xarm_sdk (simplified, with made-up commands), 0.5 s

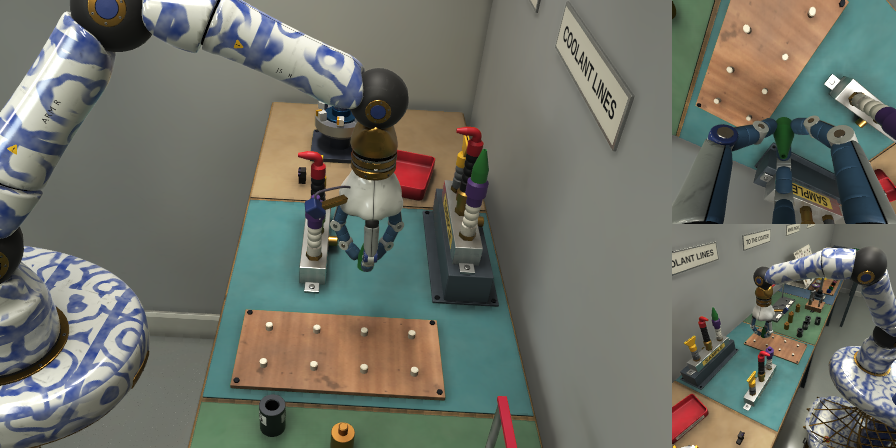R 531 187 127, 1 -1 -100, -17 99 -1, 18, tips 0 -17 145, 15 8 145, -14 8 145. Base. Camera 573 -573 760, -9 79 -61, 99 15 4
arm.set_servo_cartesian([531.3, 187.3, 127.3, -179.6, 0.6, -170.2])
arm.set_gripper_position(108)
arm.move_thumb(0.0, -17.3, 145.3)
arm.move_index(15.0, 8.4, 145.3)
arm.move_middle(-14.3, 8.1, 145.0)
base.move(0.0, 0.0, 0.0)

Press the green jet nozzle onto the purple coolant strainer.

arm.set_servo_cartesian([456.8, 261.3, 204.9, -179.8, 0.3, -170.2])
arm.set_gripper_position(17)
arm.move_thumb(0.0, -5.0, 139.4)
arm.move_index(-0.9, -0.7, 136.3)
arm.move_middle(2.2, -1.4, 135.5)
base.move(-0.1, -0.1, 0.0)
